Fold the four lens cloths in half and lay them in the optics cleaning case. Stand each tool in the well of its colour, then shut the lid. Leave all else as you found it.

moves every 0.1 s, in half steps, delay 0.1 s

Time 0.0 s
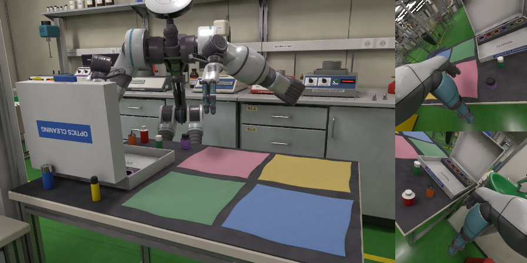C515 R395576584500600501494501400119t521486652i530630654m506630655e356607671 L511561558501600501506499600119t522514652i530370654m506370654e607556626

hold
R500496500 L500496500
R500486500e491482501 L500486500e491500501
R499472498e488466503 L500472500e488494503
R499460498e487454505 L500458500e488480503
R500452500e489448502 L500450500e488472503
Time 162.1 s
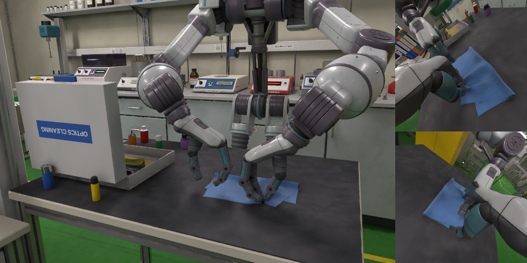C515 R505590451500600500591500457038t521529653i530587655m505587655e464527568 L540596434500600500591500458000t523449651i529428654m506430653e632512499

Rt500499500m500501500 L502498499505500509500t501482493
R504502495 L503498498507500517500
R505504492499500498500i500501500 L505498497510500522500
R507504491 L507498496513500525500e493516509
R505504492 L506496494513500530500i500517493e488516507
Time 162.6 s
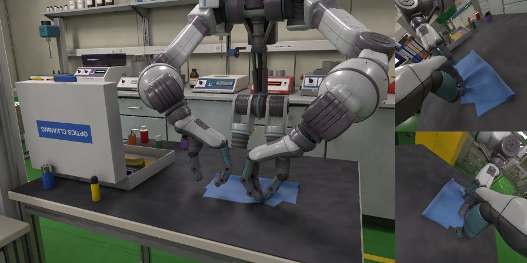C515 R505591450500600500591500458040t521528653i530588655m505588655e465527567 L540596434489599505590512458000t523448651i529428655m506430653e632515500

R507502491 L504498495514500531500e482520508
R508508493 L506502499516500530500
R511508491 L503500498514500527500
R512502488 L502496496512500523500
R515504491 L502500499508502518500
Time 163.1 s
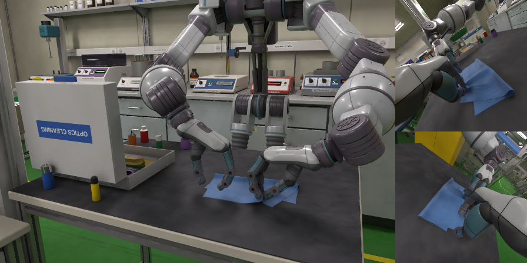C515 R507592448500600500590499457040t521528653i530588655m505588655e467527565 L541594433463591517583541461000t524448651i530428655m506430653e627520502

R513508495 L503502501506500510500
R510508494 L500500500502500503500
R506506494
R505508497
R502510499
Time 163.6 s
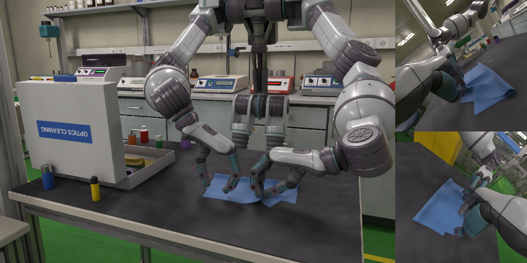C515 R510594446500600499591499458040t521528653i530588655m505588655e471526563 L541594433455587521578550463000t524448651i530428655m506430653e622521503

R500512500
R500514500
R500514500
R500512500
R500508500
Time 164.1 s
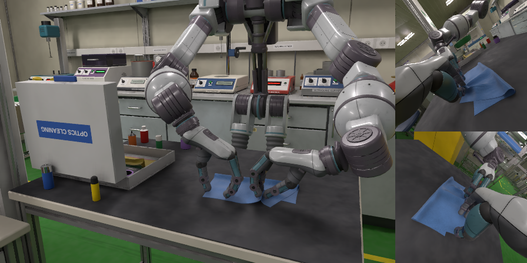C515 R511597446500600500591499458040t521528653i530588655m505588655e473527562 L541594433455587521579550463000t524448651i530428655m506430653e622521503

R500506500
R500506500
hold
hold
Rm501500500
hold
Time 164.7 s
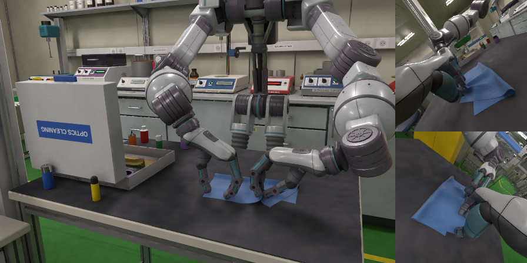C515 R511598446500600499591499458040t521528653i530588655m505588655e473527562 L541594433455587521579550463000t524448651i530428655m506430653e621521503

hold
Ri499501500m500501500
L500498496
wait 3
Rt501502500i500499500m500499500
Rt501503500i500498500
R502506499t501509498i500494499m500497499
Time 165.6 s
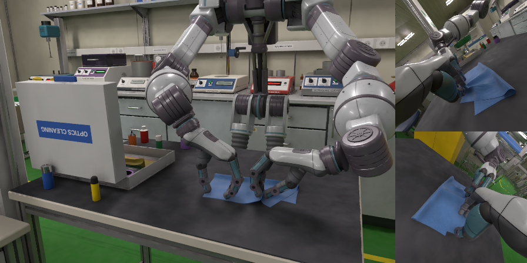C515 R511598446500600499591500458040t521528653i529588655m506588654e473527562 L541594433455587521579550463000t524448651i530428655m506430653e621521502

Rt501515497i500490498m500495499
Rt501518496i500489497m500495498
Rt501516496i500487497m500494499
Rt501513497i500489498m500494499
R500500500
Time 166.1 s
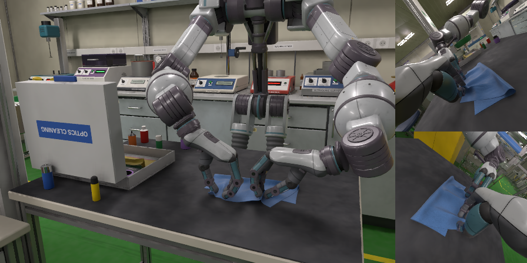C515 R511598445500600499591499458010t523548649i529576652m506581652e473527562 L541594432455587521579550463000t524448651i530428655m506430653e621521502

R502500499t500505499i500494499m500496500
Rt500503500m500497500 L500502500
Rt500499501i500498500
Rt500498501
R502502499t500497502i500499501m500499501
Rt500499501i500499500
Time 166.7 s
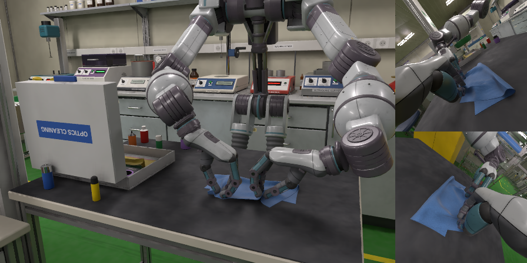C515 R511598445500600499590499457002t523551649i530571652m506575652e473527562 L541594432455587521578550463000t524448651i530428655m506430654e621520502

Rt500503499i500497499m500498500
R502502499t500507498i500495499m500496500
Rt501509497i500493498m500496499
R502500499t501512496i500491498m500495499
Rt501515494i500489496m500495498
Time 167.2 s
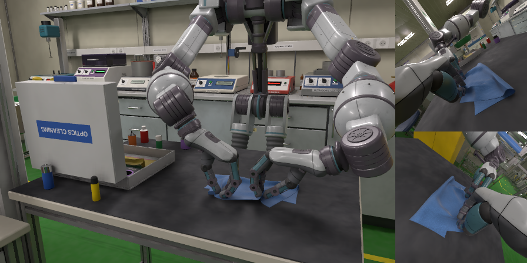C515 R512598445500600499591499458001t523550650i530570653m506572653e474527562 L541594432455587521579550463000t524448651i530428655m506430654e621521502

R503502501t501516494
Rt501517494i499488496m500496499
R500502500
Rt501517493i499487495m500495498
R500502500t502518493i500486495
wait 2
Rm501495499
Rt501519493
Rm500495498
Ri499485494m500494497
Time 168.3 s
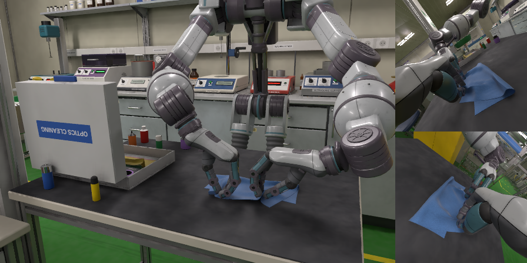C515 R512598445500600499590499457000t523551651i530570654m506569653e474527562 L541594433455587521578550463000t524448651i530428655m506430654e621521502

Rt501520492
hold
Ri500484494
R500502500
R500496500 L500496500
R499490503501500497500 L500490500499500498500
R500478504500500496500 L503482501498500497500
R501470506497500495500 L503476501497500495500
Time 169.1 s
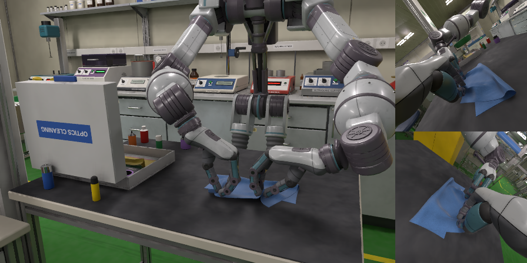C515 R512596445502600500590498457000t523551652i529570654m506568653e473527562 L541593432456587521579549463000t524448651i530428655m506430654e622521502

R501462509497500495500 L504470502497500495500
R502460511497500495500 L501468506499500494500
R502458508 L503466505
R503460510500500496500e477494509 L502466503499500498500
R507462512 L506468506
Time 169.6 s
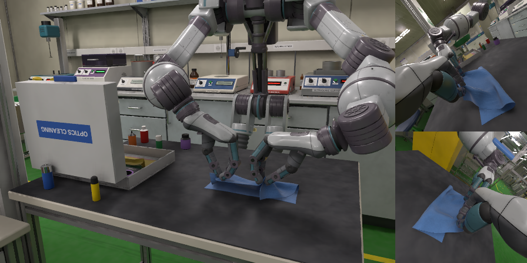C515 R513586447505600497590494457000t523551652i529570654m506568653e468528566 L541584433460590519581544462000t524448651i530428655m506430654e631519502

R507462517500500500500 L507466512498500501500e545488501
R510460524498500501500 L512462521e557488506
R514458531497500502500 L514458527497500502500e563492512
R516458535497500502500 L516456535496500505500e567494519
R518458538496500500500 L519456540496500505500
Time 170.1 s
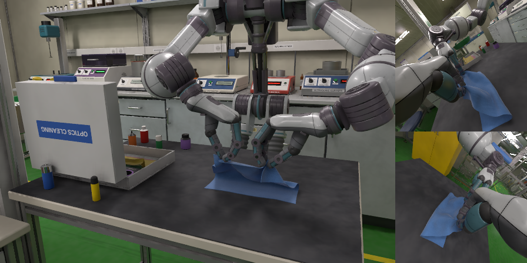C515 R516575453505600495590493458000t523551652i529570654m506568653e461528570 L544574438460590516581543460000t524449651i530428655m506430654e644516503

R519458540496500500500 L520456542496500505500
R521462543497500502500 L521456543495500503500
R518460543497500502500 L522458545
R518460543497500502500 L521456543498500504500
R519462544497500502500 L521460543498500504500e559482521
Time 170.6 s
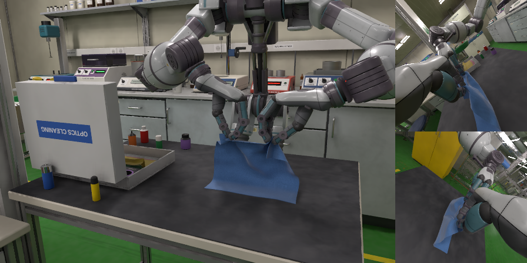C515 R521563464503599490590493458000t523551652i529570654m506568653e453529578 L549562450458590512580543459000t524449651i530428655m506430654e663513509

R522462545497500502500 L521460543498500504500e556478520
R522460545497500502500 L525458546496500505500e555476523
R523458547496498500500 L524458549e556476525
R523460551497498502500 L525460550497502502500
R525464555498500501500 L526462552497502502500
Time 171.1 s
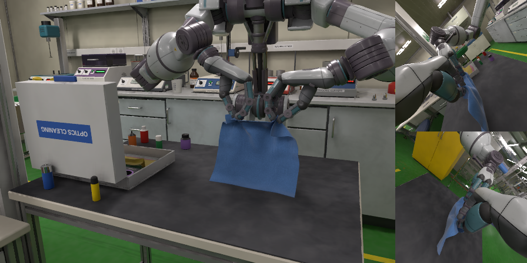C515 R527552476501599485591493458000t523551652i529570654m506568653e448529584 L555551462456589509579543457000t524449651i530428655m506430654e679507515

R524462553497500502500 L526462552497500502500
R524468553497500502500 L527468554498500504500
R525476555 L527474554498500504500
R524480553498500501500 L526480552497500502500e548468530
R525486555498500501500 L524486553e545466529
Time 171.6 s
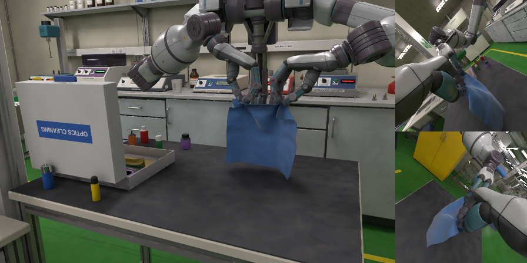C515 R534544491499598482591493458000t523551652i529570654m506568653e444530589 L562543476454589505579543455000t524449651i530428655m506430654e693500523

R525490555498500501500 L527488554499502503500e543468530
R525492555 L528492555499502503500e543468533
R526494556498500501500 L526494556498500501500
R527492558 L526490556498500501500
R525496555 L527494554
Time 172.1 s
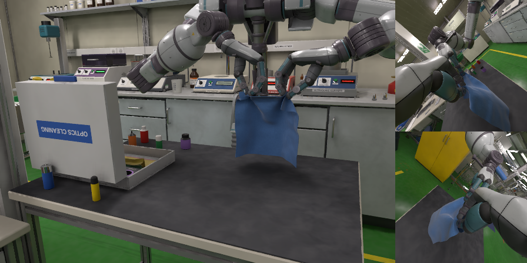C515 R541541505498598480591493458000t523551652i529570654m506568653e442532594 L569540491453588503578543454000t524449651i530428655m506430654e705491532

R515496533500500500500 L517496532
hold
R499502498 L499502498
hold
hold
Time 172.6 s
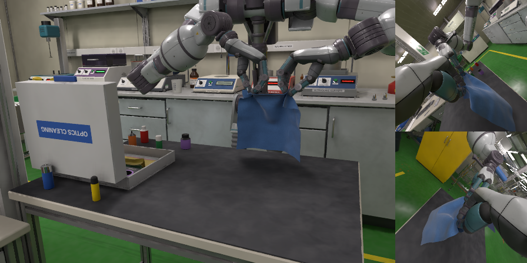C515 R543540511498598479591493458000t523551652i529570654m506568653e441534597 L571539497453588503578543454000t524449651i530428655m506430654e710486536

L501500502498500501500
R501498502
R501498502 L502500499
hold
hold
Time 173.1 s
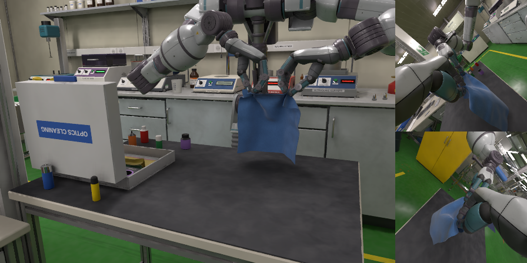C515 R544540511498598480591493458000t523551652i529570654m506568653e442534597 L572539497453588502578543454000t524449651i530428655m506429654e710486536

hold
hold
hold
hold
hold
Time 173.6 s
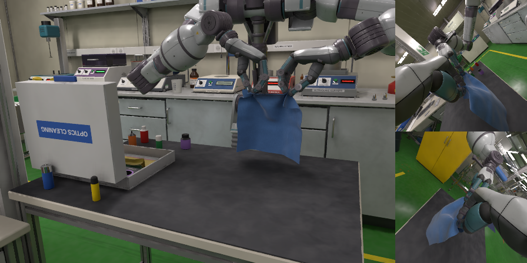C515 R544540511498598480591493458000t523551652i529570654m506568653e442534596 L572539497453588503578543454000t524449651i530428655m506429654e710486536

hold
hold
hold
hold
hold
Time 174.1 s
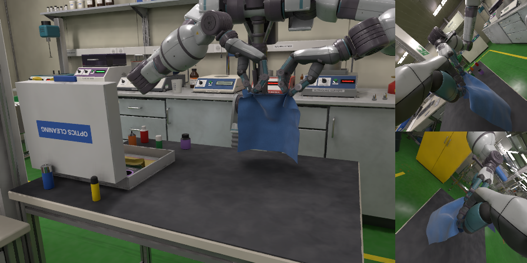C515 R544540511498598480591493458000t523551652i529570654m506568653e442534596 L572539497453588503578543454000t524449651i530428655m506429654e710486536

hold
hold
hold
hold
hold
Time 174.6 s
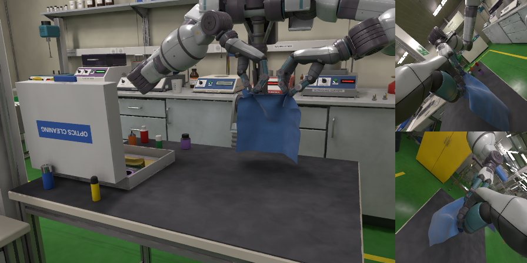C515 R544540511498598480591493458000t523551652i529570654m506568653e442534596 L572539497453588503578543454000t524449651i530428655m506429654e710486536

hold
hold
hold
hold
hold
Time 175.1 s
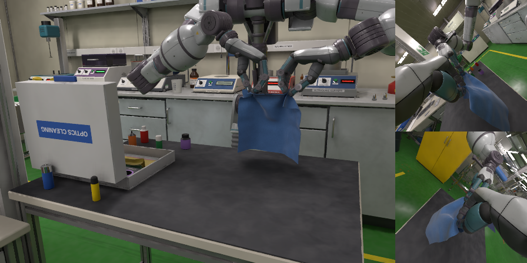C515 R544540511498598480591493458000t523551652i529570654m506568653e442534596 L572539497453588503578543454000t524449651i530428655m506429654e710486536

hold
hold
hold
hold
hold
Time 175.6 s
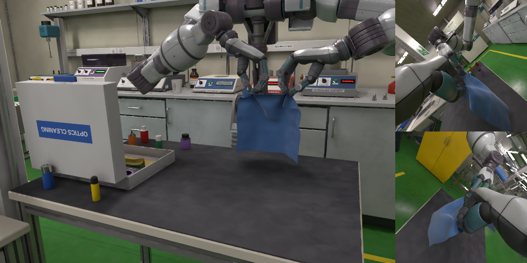C515 R544540511498598480591493458000t523551652i529570654m506568653e442534596 L572539497453588503578543454000t524449651i530428655m506429654e710486536

hold
hold
hold
hold
hold
R504500511 L504498511502500499500
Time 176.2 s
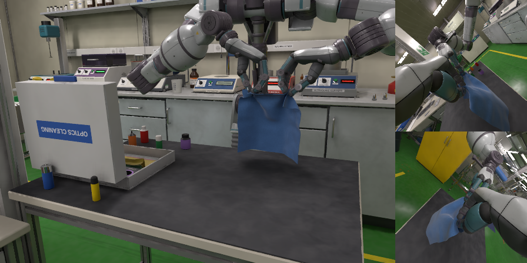C515 R544540511498598480591493458000t523551652i529570654m506568653e442534596 L572539497453588503578543454000t524449651i530428655m506429654e710486536

R511498526 L512498523
R519496544502500499500 L520494542502500499500
R527494558503500498500 L526494556503500498500
R531494568506500499500 L531492565503500498500
R532494569506500499500 L534494568504500500500
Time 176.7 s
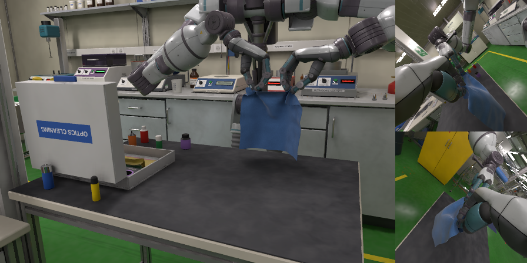C515 R548539522499598481591493458000t523551652i529570654m506568653e442535599 L576538507454589504578543455000t524449651i530428655m506429654e714479540

R530496563 L530494563506500499500
R526500556503500498500 L526498556
R522500550505500497500 L524500549503500498500
R519502544 L521502543503500498500
R519504540504498500500 L519504540504502500500
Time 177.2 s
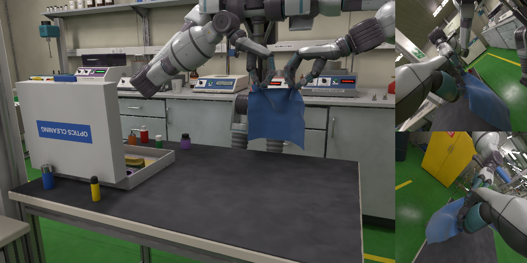C515 R556538538501599485590493458000t523551652i529570654m506568653e443539601 L584537523455589507579543456000t524449651i530428654m506429654e721464549

R516508535504500500500 L519506535504502500500
R513508525503500498500 L514508527503500498500
R508510518503500498500 L509510515503500498500
R503514510 L504514507
R501520502 L501520502502500499500
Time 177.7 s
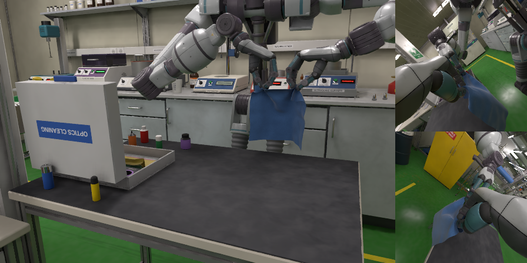C515 R559540545502599487590493458000t523551652i529570654m506568653e445541604 L587539530456589510579544457000t524449651i530428654m506429654e723457552

R499528498502500499500 L499528498502500499500
R498534497 L498534497502500499500
R497536495502500499500 L500536496502500499500
R497532495502500499500 L498532497
R495528491 L497528490502500499500
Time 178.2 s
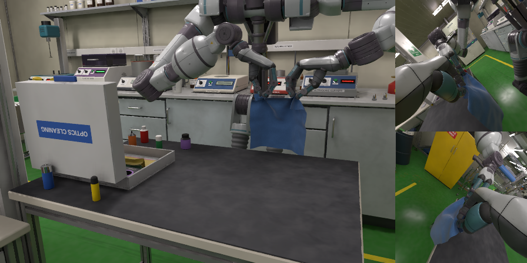C515 R559549544503599489590493458000t523551652i529570654m506568653e444544609 L587548530457589511579544458000t524449651i530428654m506429654e722463550

R493526483502500499500 L493526483
R488524472 L486524473502500499500
R483522464502500499500 L483522464
R479522457503500498500 L481522456502498499500
R477522453 L479522452502498499500
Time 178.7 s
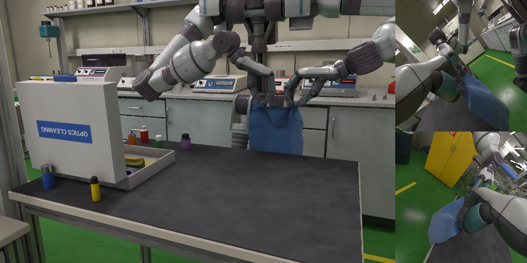C515 R557555539503599490590493458000t523551652i529570654m506568653e444544611 L584554525457589513580544458000t524449651i530428654m506429654e719473546

R477522453502500499500 L477522453502500496500e475548473
R477524453 L477522453
R477526453502500499500 L479524452502500499500
R478528455 L480528454
R478528455502500499500 L479530452502498499500
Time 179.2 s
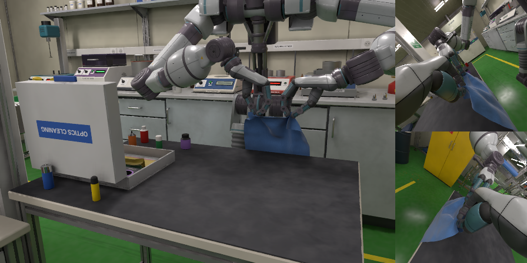C515 R550562525505600493590493458000t523551652i529570654m506568653e443543609 L578561511459590515580544460000t524449651i530428654m506429654e712487540

R479530452503500498500 L479530452502498496500
R478532450504500500500 L476532451
R475532450 L475532450502500499500
R477530449502502499500 L477530449502500499500
R477530449 L477530449502500499500e459534471
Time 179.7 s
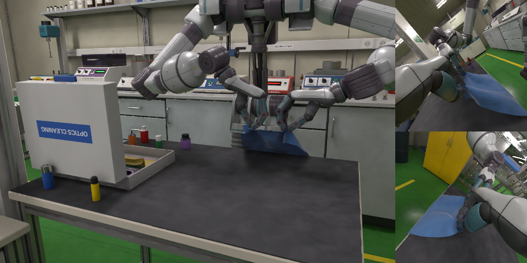C515 R544570512505600496590494458000t523551652i529570654m506568653e444542606 L572569498460590518581544461000t524449651i530428654m506429654e703500534

R476528451502500499500 L476530451
R477528453 L476528451
R478522450 L478524450499498498500
R478524450 L479524452
R476524451 L479524452
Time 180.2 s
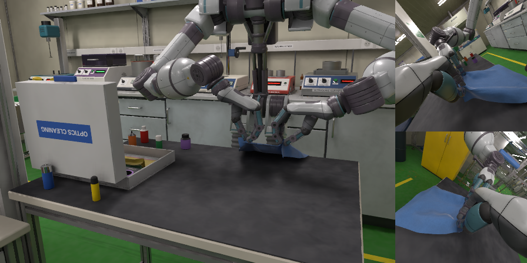C515 R538577500506600498590493458000t523551652i529570654m506568653e447542600 L566576485460590518581544462000t524449651i530428654m506429654e691510527

R476524451 L477524449
R476524451 L475524450e452520475
R476524451 L476524451e451516473
R478520450 L478520450e451516476
R479520452 L479522452e450518478
